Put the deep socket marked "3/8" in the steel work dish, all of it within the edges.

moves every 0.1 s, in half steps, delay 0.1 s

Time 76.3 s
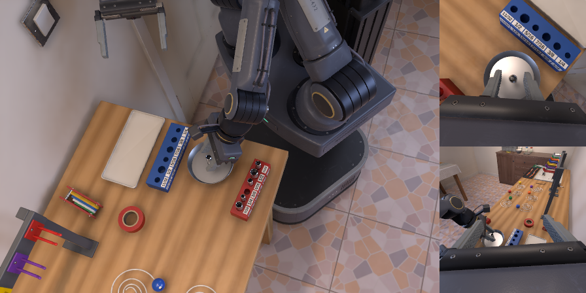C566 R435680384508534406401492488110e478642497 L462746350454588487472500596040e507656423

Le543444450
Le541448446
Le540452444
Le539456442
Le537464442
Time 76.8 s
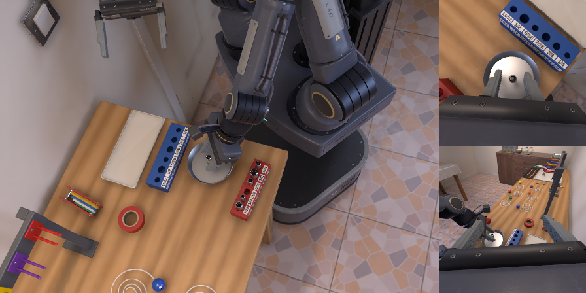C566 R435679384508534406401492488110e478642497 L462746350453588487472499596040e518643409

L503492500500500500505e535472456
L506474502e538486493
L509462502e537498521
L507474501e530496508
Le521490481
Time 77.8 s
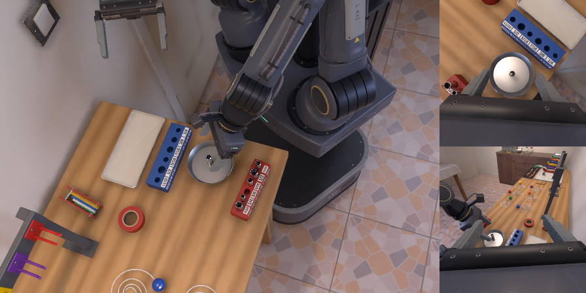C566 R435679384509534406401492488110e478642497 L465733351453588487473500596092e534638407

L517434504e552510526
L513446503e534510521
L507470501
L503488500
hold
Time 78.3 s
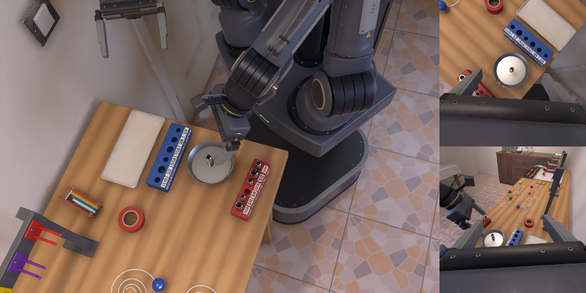C566 R435679384508534406401492488110e478642497 L468720352454588487472500596110e546640413

hold
hold
hold
hold
L503500500
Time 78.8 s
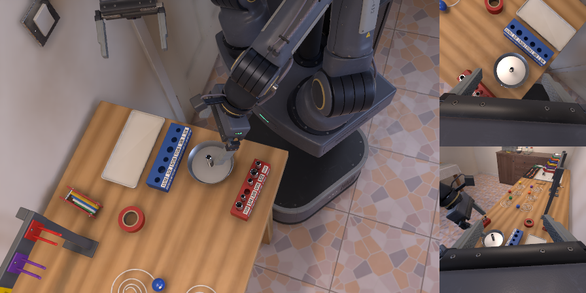C566 R435679384508534406401492488110e478642497 L468720352454588487472500596110e546640413

hold
hold
hold
hold
hold
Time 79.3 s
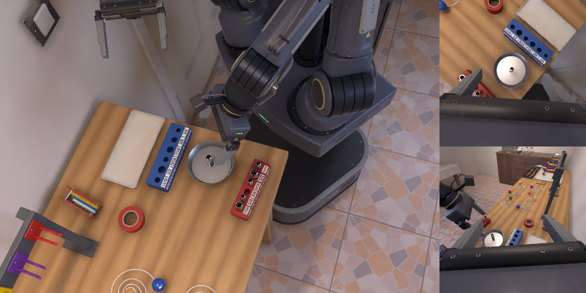C566 R435679384508534406401491488110e478642497 L468720352454588487472500596110e546640413

done
